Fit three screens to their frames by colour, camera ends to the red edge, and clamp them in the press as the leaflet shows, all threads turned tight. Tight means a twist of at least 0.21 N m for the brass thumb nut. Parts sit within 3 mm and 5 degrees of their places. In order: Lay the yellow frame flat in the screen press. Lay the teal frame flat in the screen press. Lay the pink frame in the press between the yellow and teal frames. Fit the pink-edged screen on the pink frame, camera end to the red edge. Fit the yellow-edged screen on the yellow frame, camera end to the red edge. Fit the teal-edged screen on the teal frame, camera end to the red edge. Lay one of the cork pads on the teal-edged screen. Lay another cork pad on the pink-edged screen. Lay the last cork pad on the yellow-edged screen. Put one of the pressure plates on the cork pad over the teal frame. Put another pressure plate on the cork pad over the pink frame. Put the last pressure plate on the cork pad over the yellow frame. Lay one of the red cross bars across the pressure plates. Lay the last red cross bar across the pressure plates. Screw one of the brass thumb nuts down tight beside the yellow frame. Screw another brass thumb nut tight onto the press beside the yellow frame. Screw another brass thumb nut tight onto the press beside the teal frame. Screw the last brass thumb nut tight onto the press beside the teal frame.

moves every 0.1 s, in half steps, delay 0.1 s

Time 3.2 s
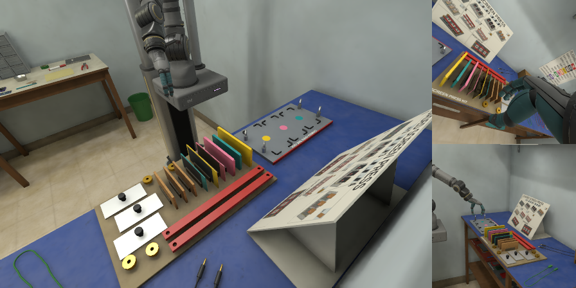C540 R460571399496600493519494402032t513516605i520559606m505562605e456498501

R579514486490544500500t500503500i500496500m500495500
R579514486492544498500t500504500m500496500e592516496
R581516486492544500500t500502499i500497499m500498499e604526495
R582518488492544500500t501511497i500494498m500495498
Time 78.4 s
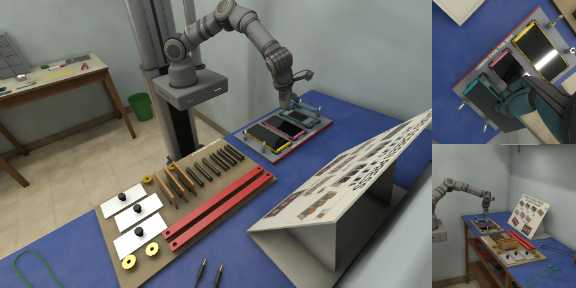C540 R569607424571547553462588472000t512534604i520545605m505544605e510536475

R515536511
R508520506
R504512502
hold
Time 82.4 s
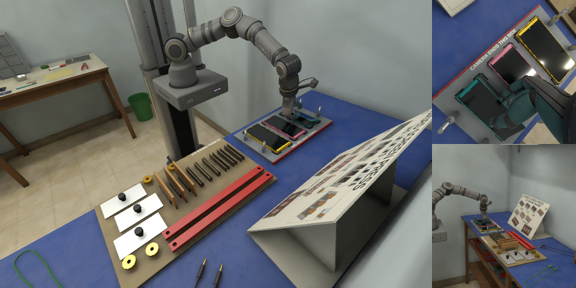C540 R571618426558572539443570456023t510509605i520545605m506545605e515545484

R502502502474500537500
R502504502474500537500e508534508
R502504502474500537500
R500504500473500533500e504526496
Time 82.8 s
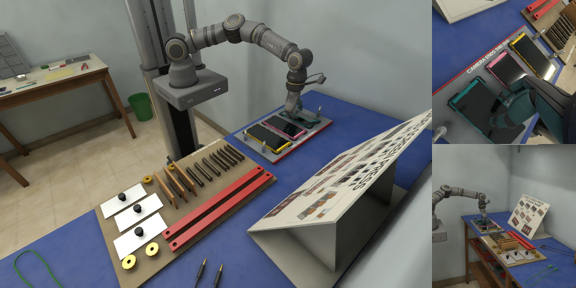C540 R571620426540588526430547447023t510510605i520545605m506545605e517551486

R498502498477500519500
R494500498482500505500
R490498496488500495500e499482528
R488500495492500494500
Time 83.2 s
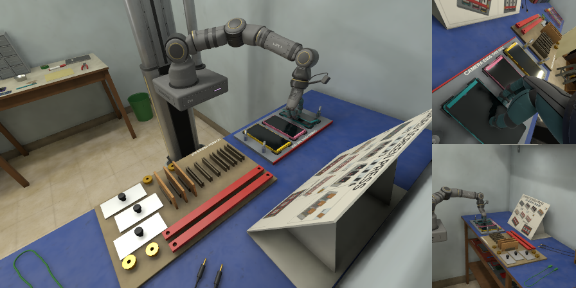C540 R570620425530594513426532441023t510510605i520545605m506545605e517552489

R488500493
R492500494498500498500
R494498496
hold
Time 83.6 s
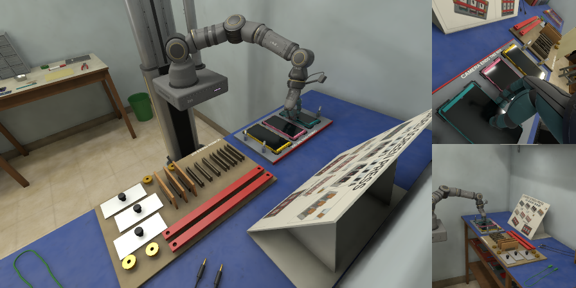C540 R569620424532594511426532440023t510510605i520545605m506545605e517550490

Rt500499500
hold
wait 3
R496474496t503517499i500507500m499508500
R492448492
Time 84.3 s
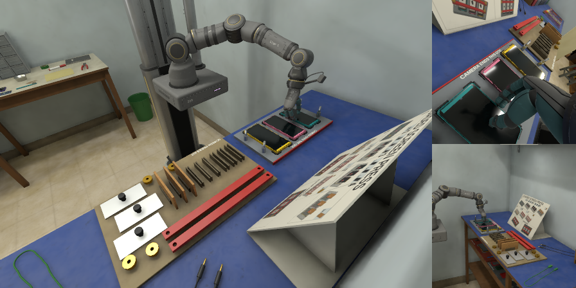C540 R569620424532594511426532440022t510511605i520546605m506546605e516550491

R481414485i500507500
R469404477498500504500m500503500
R442420461496500508500t501502500
R419452444495500514500
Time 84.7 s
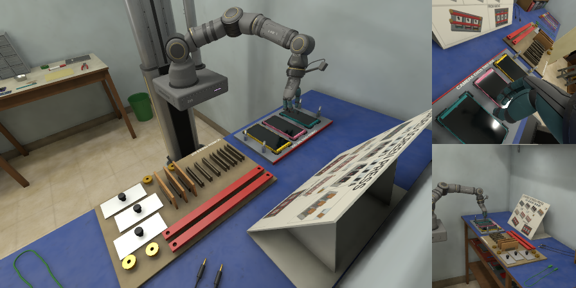C540 R564605420531595510426530440015t512526604i520553605m505553605e514542491

R401478432493502516500
R397490427491502518500
R395494427491502518500
R395496427491500518500
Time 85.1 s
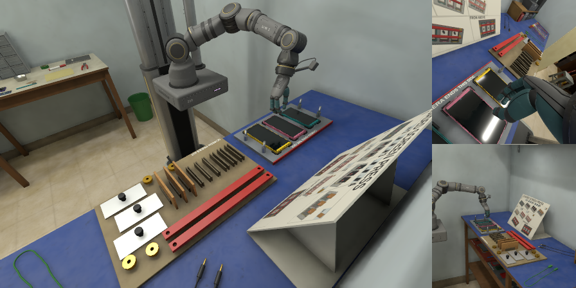C540 R546602408521598505423520440015t513526604i520553605m506553605e514540490

R395496427491500518500e497494478
R395494427491500518500
R395494427491502518500
R395496427491502518500
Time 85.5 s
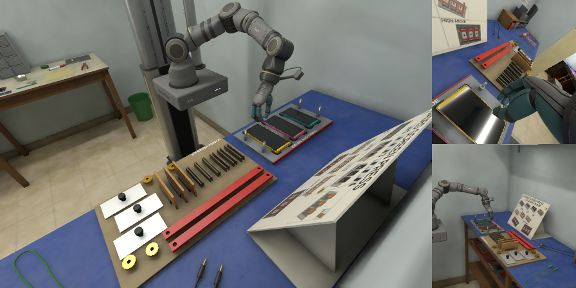C540 R528601395511599500421508439015t513526604i520553605m506553605e513539486

R395496427491502520500
R395496427489500519500
R395496427489500519500
R395496427491502518500
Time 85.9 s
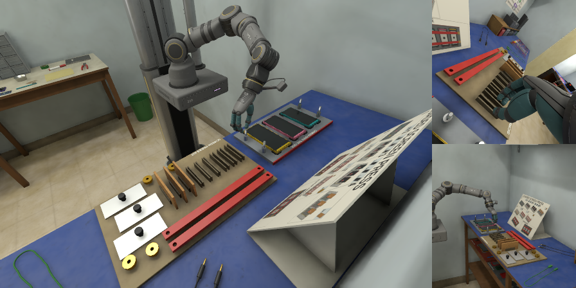C540 R509601382499600494421496439015t513526604i520553605m506553605e513542479

R395496427491502518500
R395496427491502518500
R395496429489500519500
R397498429491500518500
